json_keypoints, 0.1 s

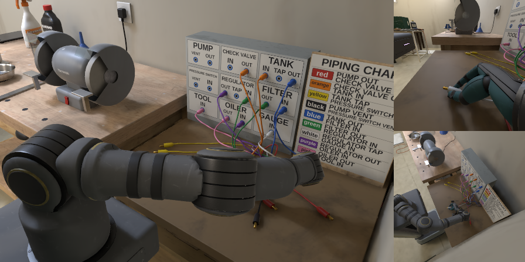R 381 -110 17, -61 36 -70, 42 90 10, 3, tips 16 26 104, 13 47 105, 6 37 54. Base. Camera -118 -407 550, 69 51 -51, 59 -81 -1
{"arm": {"points": [454.9, -153.7, 101.4, 376.7, -120.6, 15.8, 386.2, -100.2, 18.0], "thumb": [16.4, 26.4, 104.4], "index": [13.5, 46.7, 105.4], "middle": [5.7, 36.5, 54.0]}, "base": [0.0, 0.0, 0.000]}

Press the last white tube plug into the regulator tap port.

{"arm": {"points": [461.8, -142.4, 126.0, 384.1, -108.0, 40.7, 392.6, -89.9, 42.6], "thumb": [14.4, 36.4, 101.5], "index": [14.5, 37.7, 102.4], "middle": [5.7, 37.5, 53.2]}}
